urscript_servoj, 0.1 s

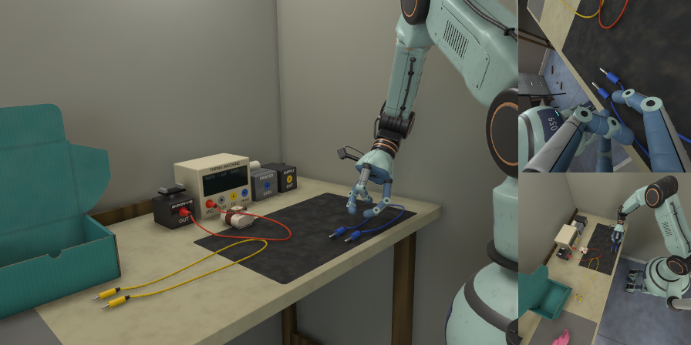R joints 40 45 96 -143 -73 -158, 380 -171 58, -3 70 -71, 4 -71 -70, 31, tips 0 28 102, 19 11 146, -18 11 146. Torso joints 290. Base. Camera -155 630 391, 71 -66 -24, -69 -73 -5
servoj([0.6981, 0.7934, 1.6723, -2.4983, -1.2674, -2.7567])
rq_move(199)
set_thumb([0.000, 0.028, 0.102])
set_index([0.019, 0.011, 0.146])
set_middle([-0.018, 0.011, 0.146])
set_torso([0.290])
set_base([0.000, 0.000, 0.0000])

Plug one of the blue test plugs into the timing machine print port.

servoj([0.6740, 0.8081, 1.7189, -2.4990, -1.2208, -2.8034])
rq_move(198)
set_thumb([0.000, 0.028, 0.103])
set_base([0.000, 0.000, -0.0001])
